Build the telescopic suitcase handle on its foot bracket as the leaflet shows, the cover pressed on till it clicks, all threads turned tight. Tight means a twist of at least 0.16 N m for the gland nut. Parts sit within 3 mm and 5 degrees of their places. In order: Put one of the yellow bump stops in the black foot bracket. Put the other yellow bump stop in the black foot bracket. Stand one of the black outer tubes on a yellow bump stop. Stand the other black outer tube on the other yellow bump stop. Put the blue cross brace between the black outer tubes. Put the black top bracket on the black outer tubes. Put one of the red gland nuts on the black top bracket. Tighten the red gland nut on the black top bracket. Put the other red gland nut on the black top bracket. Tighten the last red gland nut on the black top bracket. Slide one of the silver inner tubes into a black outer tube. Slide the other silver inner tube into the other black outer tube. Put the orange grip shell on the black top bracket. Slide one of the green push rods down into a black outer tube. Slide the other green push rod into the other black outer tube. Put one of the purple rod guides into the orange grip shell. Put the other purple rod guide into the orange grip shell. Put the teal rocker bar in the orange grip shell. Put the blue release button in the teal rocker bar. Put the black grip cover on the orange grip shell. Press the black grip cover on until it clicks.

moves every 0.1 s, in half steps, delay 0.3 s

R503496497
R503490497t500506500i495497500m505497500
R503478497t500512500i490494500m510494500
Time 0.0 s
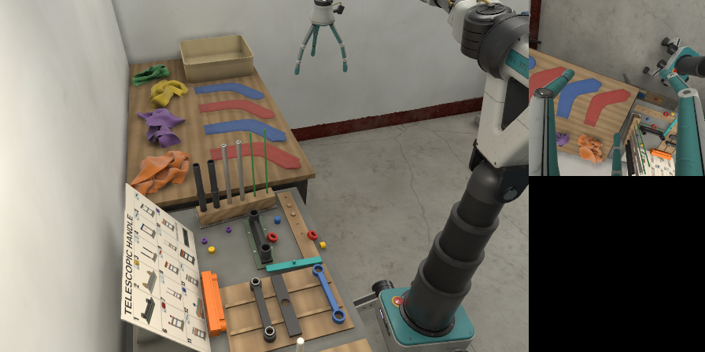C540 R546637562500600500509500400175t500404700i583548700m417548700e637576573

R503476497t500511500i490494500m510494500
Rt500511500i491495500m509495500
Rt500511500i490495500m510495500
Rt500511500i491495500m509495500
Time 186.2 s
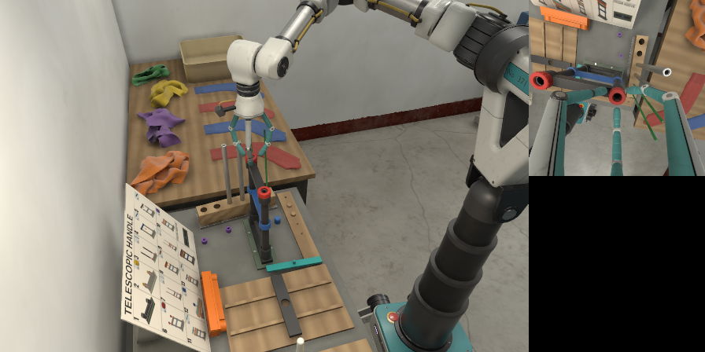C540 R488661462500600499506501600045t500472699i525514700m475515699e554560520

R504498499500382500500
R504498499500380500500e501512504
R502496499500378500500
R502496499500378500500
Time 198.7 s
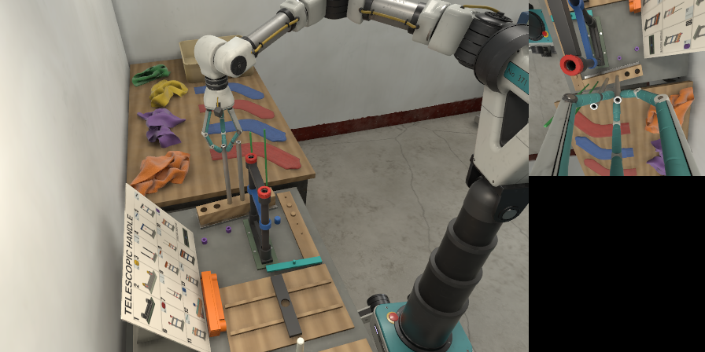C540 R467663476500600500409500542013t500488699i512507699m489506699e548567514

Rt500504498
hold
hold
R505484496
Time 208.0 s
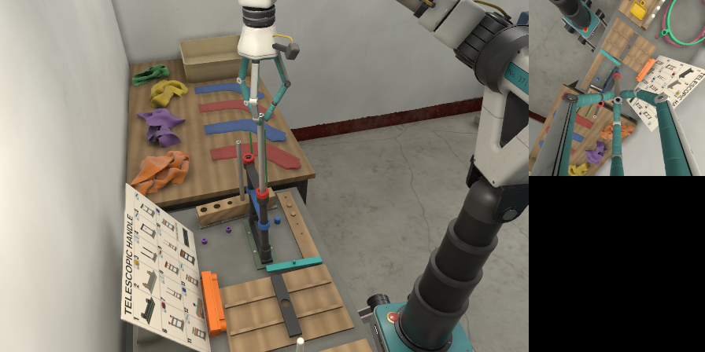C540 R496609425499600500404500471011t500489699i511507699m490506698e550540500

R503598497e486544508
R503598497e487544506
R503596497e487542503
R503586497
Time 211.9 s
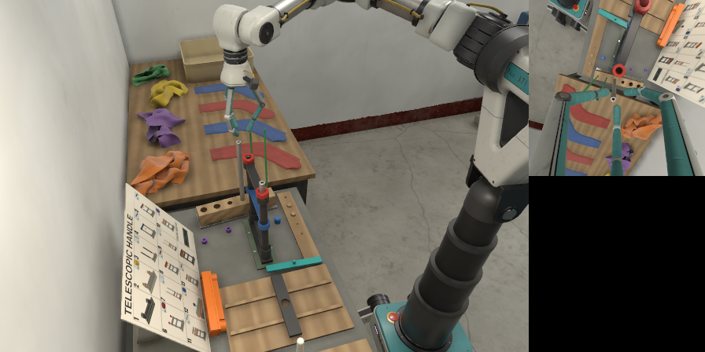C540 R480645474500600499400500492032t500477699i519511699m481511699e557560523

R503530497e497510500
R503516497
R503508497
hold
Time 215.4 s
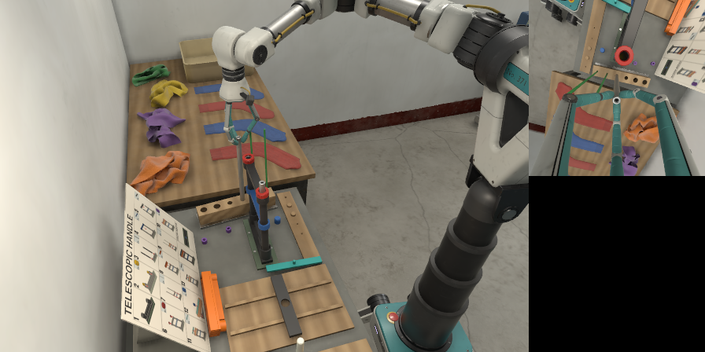C540 R478657480500600500400500495012t500488699i510506699m489506699e556566524

R503378497
R503378497
R502378496
R503380495e502458483
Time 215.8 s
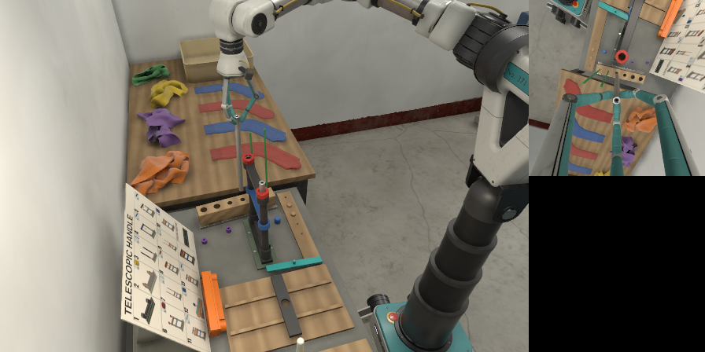C540 R478638480499600500400499494012t500488699i510506699m489506699e559559525

R505378491e502454480
R510378484e502452478
R517380476e503452475
R521394468
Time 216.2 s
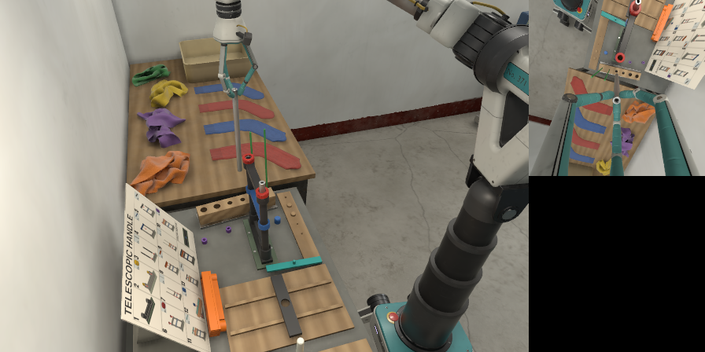C540 R478617480500600500400500495012t500488699i510506699m490506699e560551523

R523408461
R525430454
R528450452
R528472452
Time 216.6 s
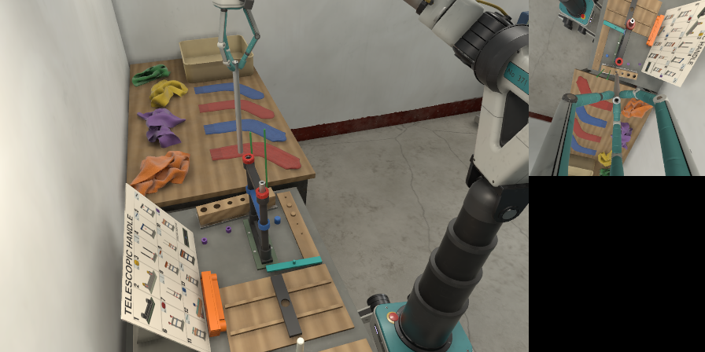C540 R480596475499600500400499495012t500488699i510506699m490506699e560542518

R528490455
R523500461
R519500469
R514500479
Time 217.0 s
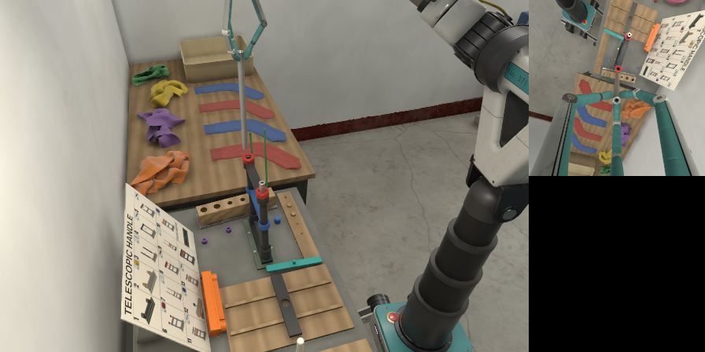C540 R484588467499600500400499495012t500488699i510506699m490506699e560537515

R510498484
hold
hold
hold
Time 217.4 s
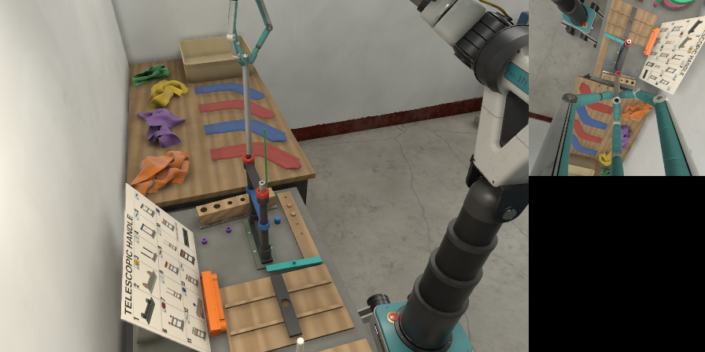C540 R487589462500600500400500495012t500488699i510506699m490506699e560537514

hold
hold
R502498499
R500500497e502498499
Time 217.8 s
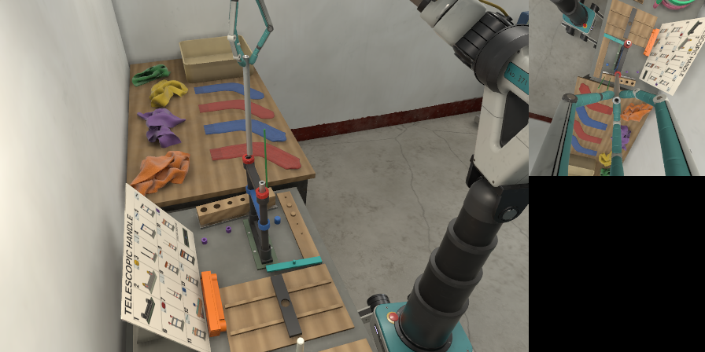C540 R487589462500600500400500495012t500488699i510506699m490506699e560537514

hold
R499500496501500502500
R499502496
R499504496
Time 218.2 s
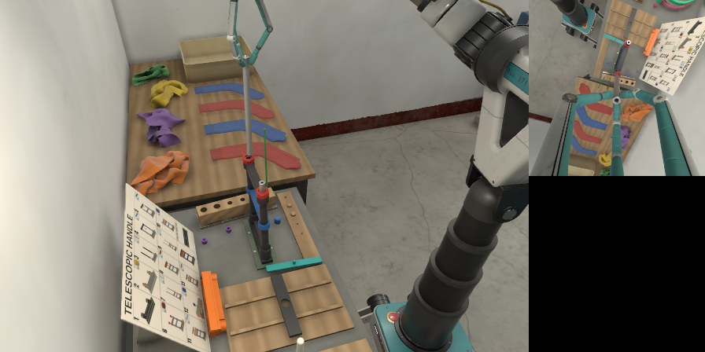C540 R487589462500600500400500495012t500488699i510506699m490506699e560537514

R499504496
R499502496
R500500497
R500500497
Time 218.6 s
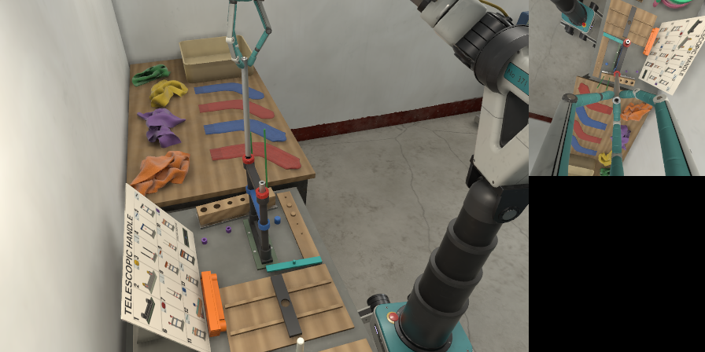C540 R486590461499600501400499495012t500488699i510506699m490506699e560536513

hold
hold
hold
R505500496
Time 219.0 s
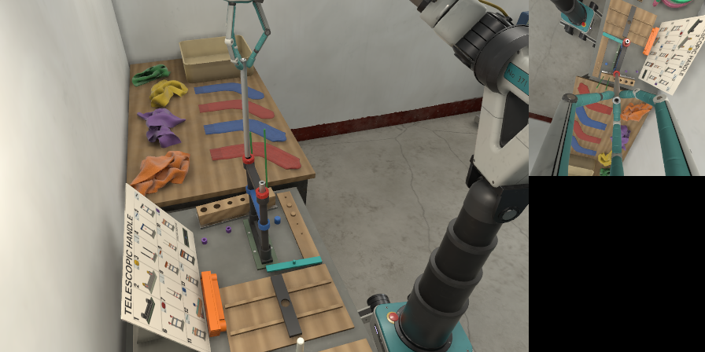C540 R486591461499600501400499495012t500488699i510506699m490506699e560537513

R505502496
R505506496
R503506497
R503504497
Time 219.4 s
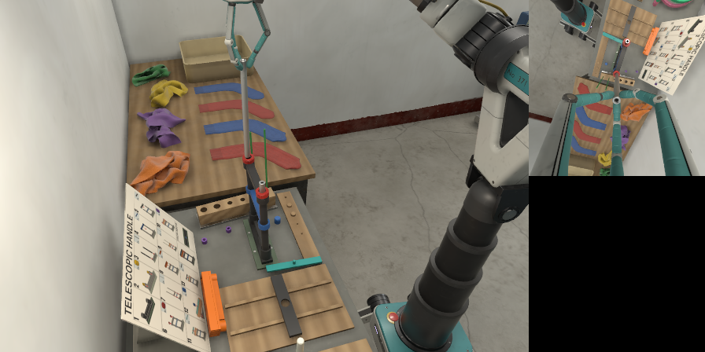C540 R486591461499600501400499495012t500488699i510506699m490506699e560537513

hold
Rm506495497
hold
hold
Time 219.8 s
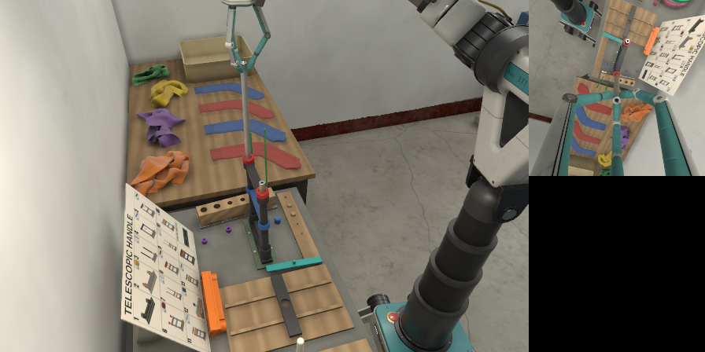C540 R486593461499600501400499495012t500488699i510506699m490506699e560537514

R503508497
R502518499
R503526500
R503526500
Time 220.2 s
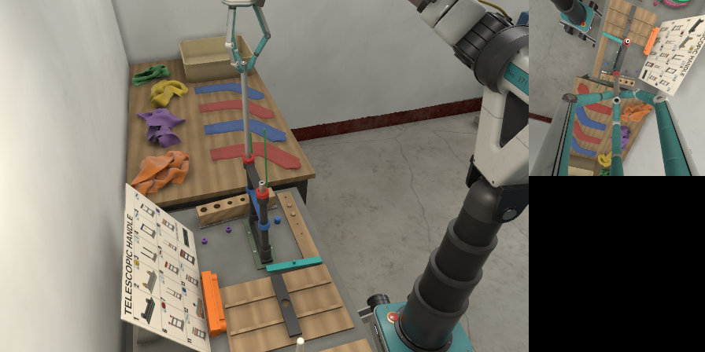C540 R486593461499600501400499495011t500488699i510506699m489506699e560537514

R504528499
R503530497
R502544496
R503562497e496524514
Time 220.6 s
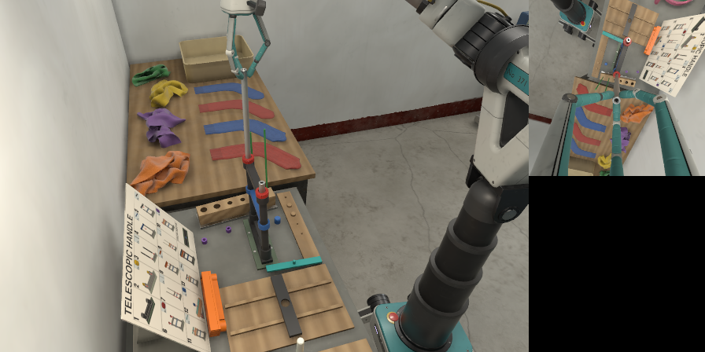C540 R486598461499600501400499495011t500488699i510506699m489506699e559539515

R503580497e495530517
R503590500e495534517
R503598497e493542516
R503598497e493540513
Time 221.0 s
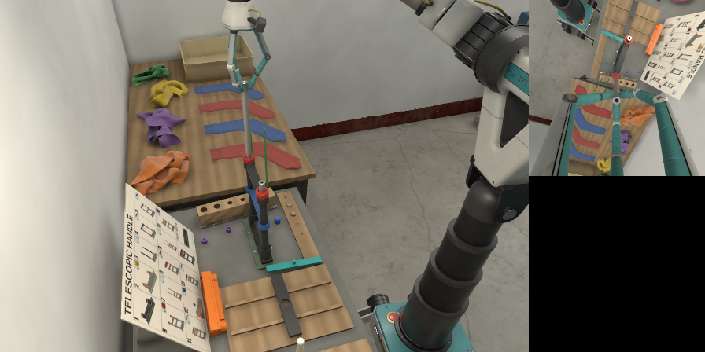C540 R486607461499600501400499495012t500488699i510506699m489506699e559543517

R503598497
R503598497
R503598497
R503596497
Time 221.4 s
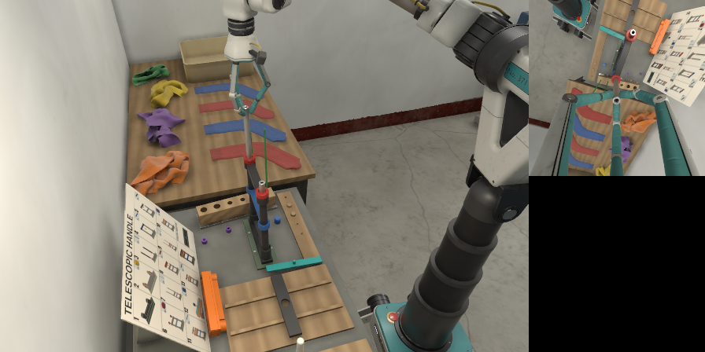C540 R486625461499600501400499495012t500488699i510506699m489506699e557549519

R503586497e490538503
R503570497e494526502
R503552497
R503540497
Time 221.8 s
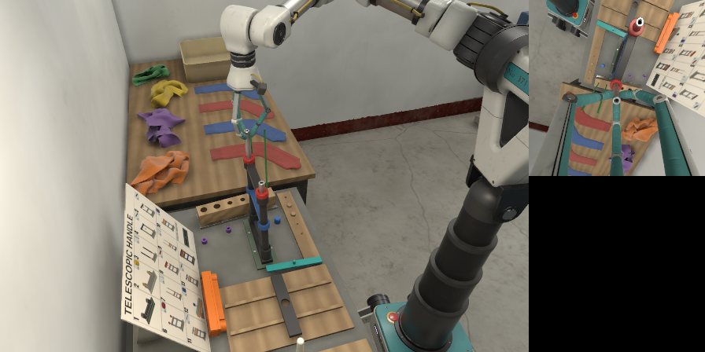C540 R486643461500600501400500495012t500488699i510506699m489505699e555557520

R503532497i493495497m507496498
R503528497t500504499i495496498m505497499
R503516497t500501500i498499500m502499500
Rt500499500i500501500m500500499
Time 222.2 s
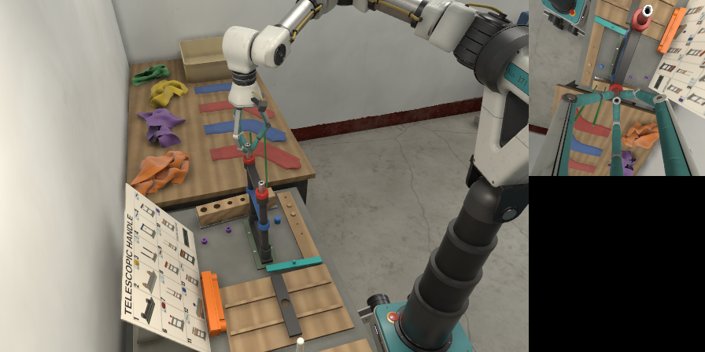C540 R486654461499600501400499495012t500488699i510506699m489506699e554561520

Rt500499500i501501500m499500500
Rt500498500i502501500m498501500
Rt500498500i502501500m498501500
Rt500495500i505503500m495503500
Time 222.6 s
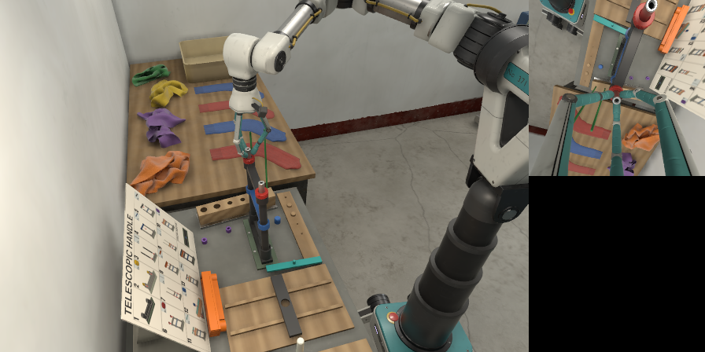C540 R486657461499600501400499495014t500486699i511507699m488506699e554562520

Rt500495500i505503500
Rm497502500
Rm499501500
hold
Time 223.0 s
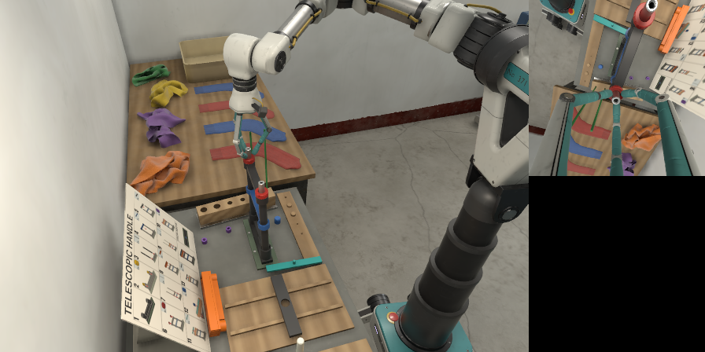C540 R486657461499600501400499495023t500482699i515509699m484508699e554563520

hold
R502480499
R502460499t500497500i503501500m497502500
R498440491t500491500i507504500m493505500
R493440482501498502500t500487500i512507500m488507500
R475478459499496506500t500484500i514508500m486508500e479492471
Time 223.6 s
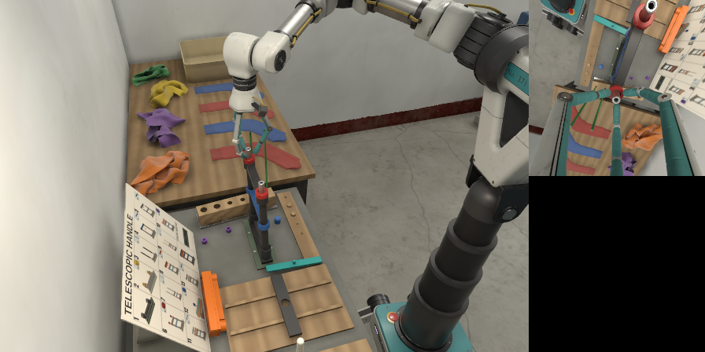C540 R486655461499600501400499495028t500480699i517510699m482510699e554562520

R457528440499494508500t500487500i512507500m488507500e461512452
R445564426499494511500e451528439
R442576421499494511500e449540433
R446578420499494511500e455542434
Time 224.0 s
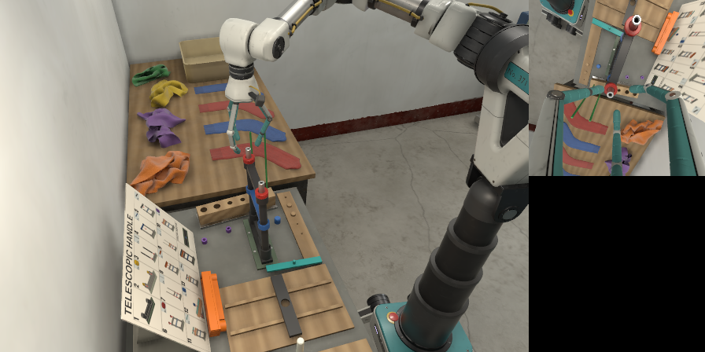C540 R483648457497600500400497493061t500462700i532518700m468518699e553559518

R450576419497494513500e457546434
R455576418498492514500e460546432
R461576416498492514500
R469576414498492514500
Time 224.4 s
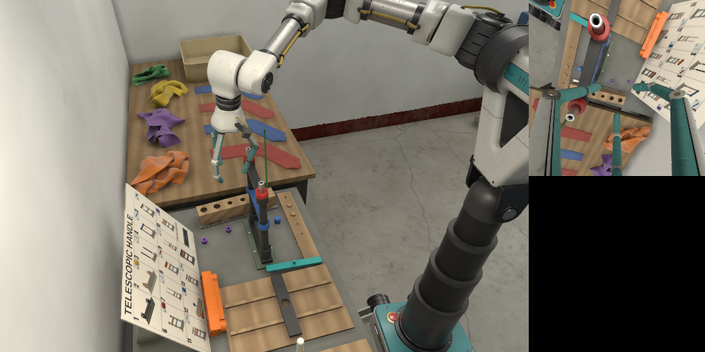C540 R471662443491600500401491489072t500458699i536521700m464521699e544565506

R478576412497494513500
R486576409497494513500
R493578405496494514500e480550431
R502578403496492514500e483552431
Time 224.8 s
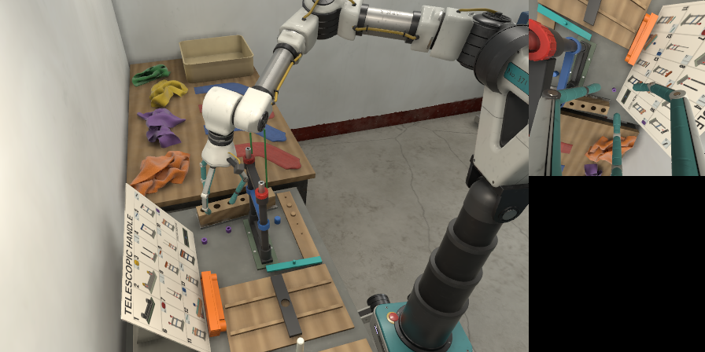C540 R463677428484599498402484485072t500458699i536521700m464521699e537573493

R506576403496492514500e488552430
R512578403497492513500e492560429
R511576402497494513500
R512578406497494513500
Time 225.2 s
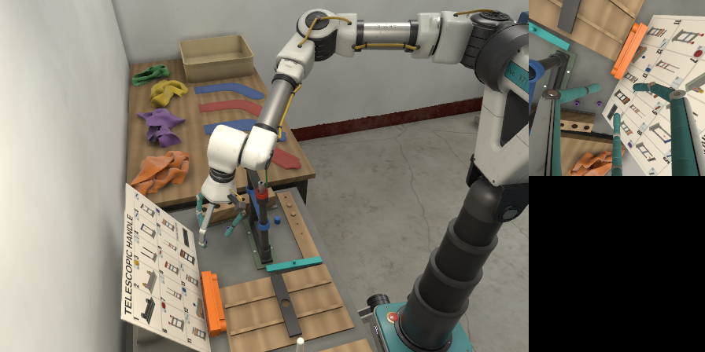C540 R461691411477597496405477481072t500458699i536521700m464521699e533582480

R510580417496494511500
R509574444
R506566472498498504500
R501548492e507536477
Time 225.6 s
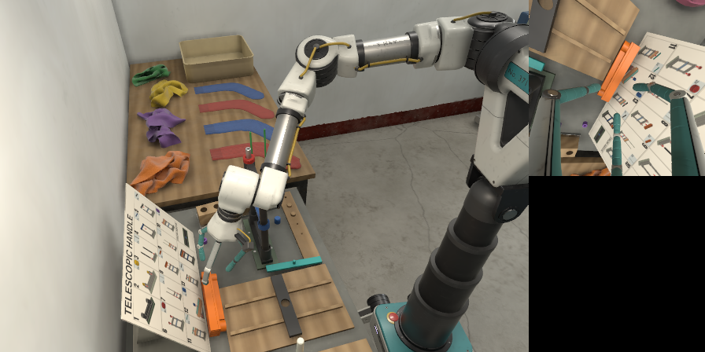C540 R462706394471595493407470478072t500458699i536521700m464521699e532593467

R497532497
R496518498
R499510498
hold
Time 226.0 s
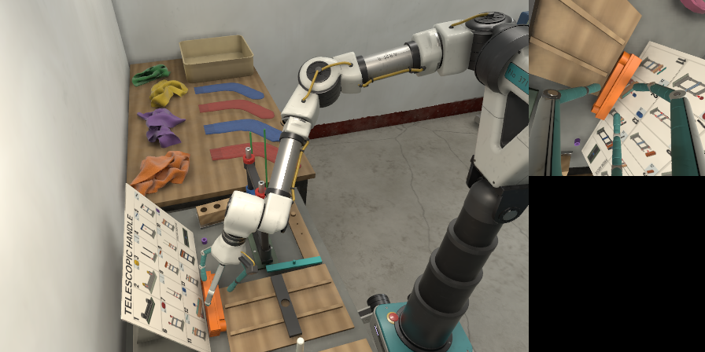C540 R462717388469595492408468477072t500458699i536521700m464521699e534603459

hold
hold
R497510500
R493522501
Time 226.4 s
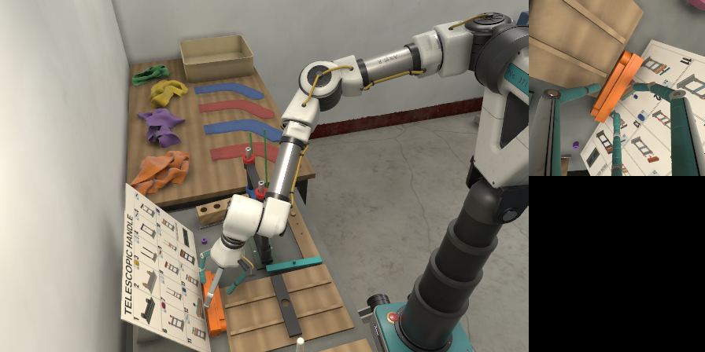C540 R462719388468595492408467477072t500458699i536521700m464521699e534605457

R490530498
R490530498
R492528496
R495524497
R499514498
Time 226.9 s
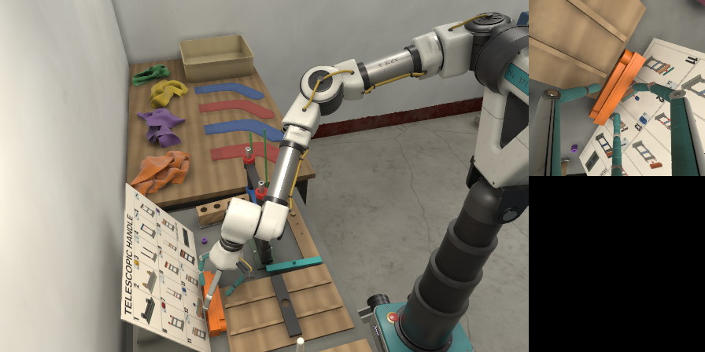C540 R460723388469595492408468477072t500458699i536521700m464521699e535608455

hold
hold
R502498499t500503500i498499500m502499500
Rt500508500i496497500m507496500
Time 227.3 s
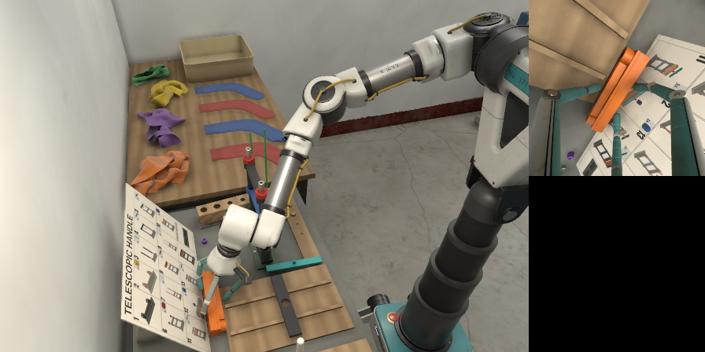C540 R459728388469595492408468477072t500458699i536521700m464521699e537612452

Rt500505500i496497500m504498500
Rt500505500i496497500m504498500
Rt500501500i495498500m504497500
Ri495498500
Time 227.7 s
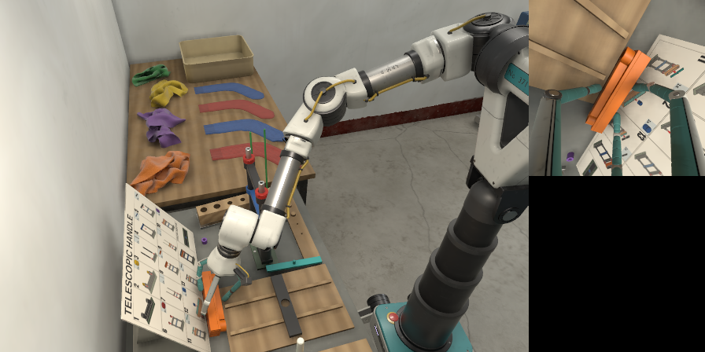C540 R459728388468595492408467477066t500462700i535520700m466520699e537612452

Rt500506499i494496499m506496499
Rt500511498i489493497m511493497
Rt500516496i484490495m516490495
hold
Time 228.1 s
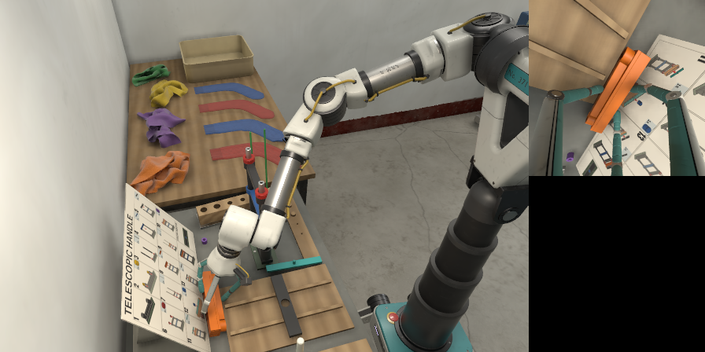C540 R459728388468595492408467477058t500464700i530518700m470518700e537612452

Rt500515497i491492498m510492498
Rt500508500i498497501m502497501
Rt500505501i502499502m498499502
Rt500503500i504501502m496501502
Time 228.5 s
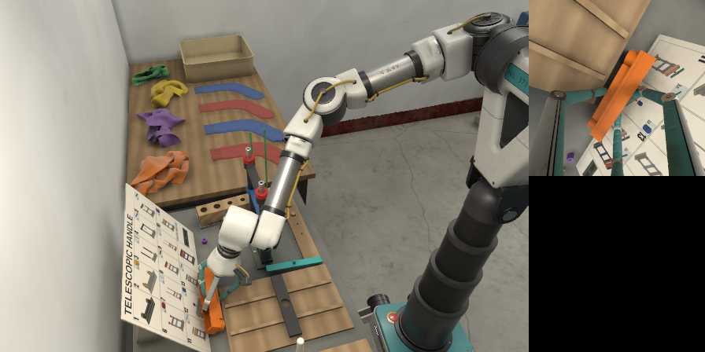C540 R459728388469595492408467477030t500474697i515511696m484511695e537612452

Rt500501500i506502502m494502502
R503486497i506502502m493502502e513524513
R503468497t500501500i506502502e526544523
R503452500498500501500t500500499i504501501m496501501e537552524
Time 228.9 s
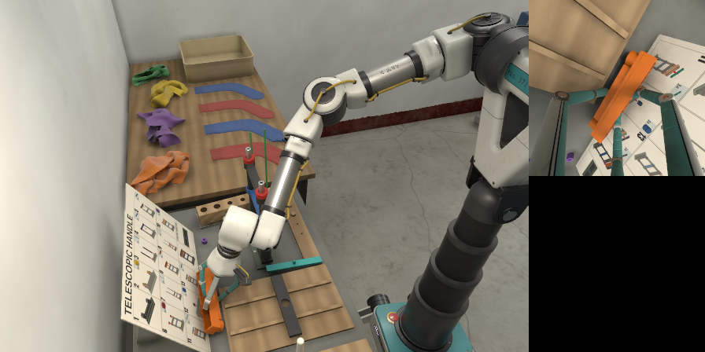C540 R459728388468595492408467477028t500475699i515510697m485510697e537612452

R501442504t500494501i506503501m494503501e544542513
R503442503t500493501i506503501m494504501e546532496
R503450500i505503500e548522480
R503464500t500498500m498501500e548520464
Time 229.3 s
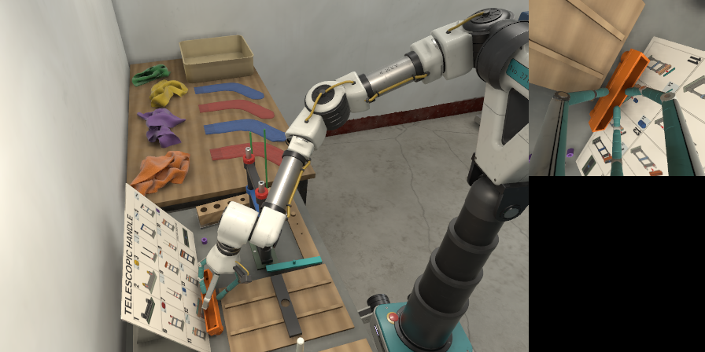C540 R459723387469595491408467477037t500475699i521513699m479512699e540618455

Re538524464
hold
hold
hold
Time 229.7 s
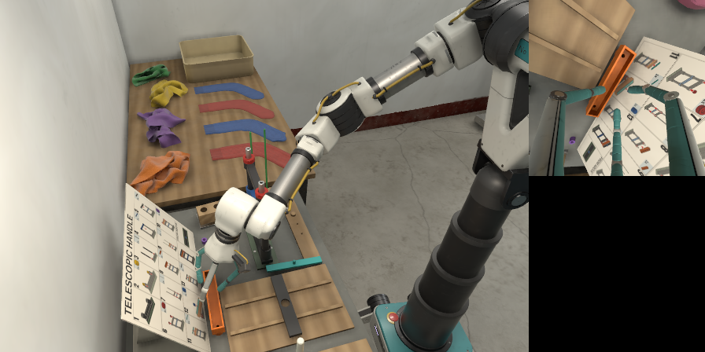C540 R459714388469594491408467477051t500468700i528516700m473516700e548623453

R502496499
hold
hold
R502496499e497504497
